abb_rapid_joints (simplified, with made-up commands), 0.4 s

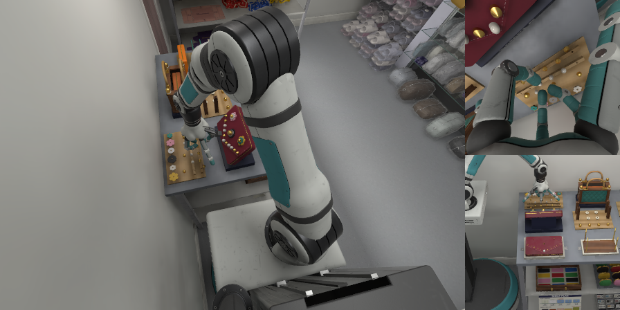R joints -26 30 112 0 38 -67, 499 215 99, 0 0 -100, -5 100 0, 18, tips 0 -17 132, 113 -37 130, 10 14 133, -10 14 133, -113 -37 129. Torso joints 755. Base. Head -12 60. Camera 7 175 824, 49 -10 -87, -21 -98 0
MoveAbsJ [-26.0,30.1,112.4,-0.2,37.7,-66.7], v10, fine, tool0;
g_MoveTo 18.2;
Set_thumb [0.0,-17.2,132.4];
Set_index [112.5,-36.6,129.5];
Set_middle [10.1,13.8,132.7];
Set_ring [-10.0,13.7,132.8];
Set_little [-112.6,-36.8,129.2];
Set_torso [755.2];
Set_base [0.0,0.0,0.0];
Set_head [-11.8,60.0];

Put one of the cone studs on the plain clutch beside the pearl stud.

MoveAbsJ [-27.3,36.9,110.8,0.3,32.1,-65.8], v150, fine, tool0;
g_MoveTo 18.1;
Set_thumb [0.0,-17.2,132.5];
Set_index [112.7,-36.7,129.4];
Set_middle [10.0,13.7,132.8];
Set_ring [-9.9,13.7,132.9];
Set_little [-112.3,-36.9,129.3];
Set_base [0.2,-0.1,0.0];
